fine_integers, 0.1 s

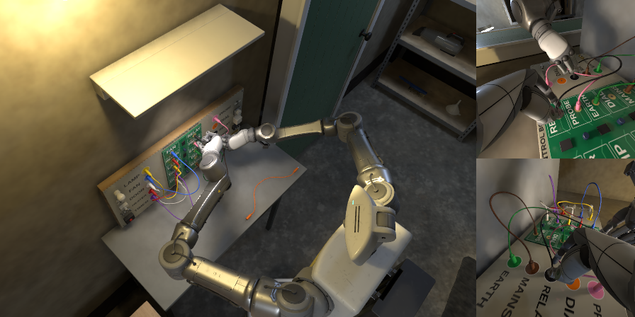R 786 -178 179, 88 1 -47, -1 100 0, 3, tips 16 36 134, 17 64 135, 7 47 79, -11 44 70. L 779 -53 287, 88 1 -47, 0 100 1, 0, tips 16 -37 134, 18 -59 136, 7 -47 75, -11 -44 68. Base. Camera 113 529 1492, 35 -43 -83, -72 -69 6
78631,-17839,17870,-104,20647,68,275,1621,3635,13411,1698,6354,13525,702,4705,7857,-1053,4380,6952,77946,-5254,28681,-4,20593,89,0,1631,-3706,13433,1824,-5858,13590,696,-4716,7522,-1056,-4402,6785,0,0,0

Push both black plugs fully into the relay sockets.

75962,-17797,19600,-132,20604,87,992,1547,3183,13397,1642,6819,13556,698,4714,7874,-1055,4352,7094,75192,-5299,30520,10,20555,85,1118,1549,-3324,13433,1574,-7294,13452,697,-4728,7937,-1057,-4314,7100,-20,-1,-8
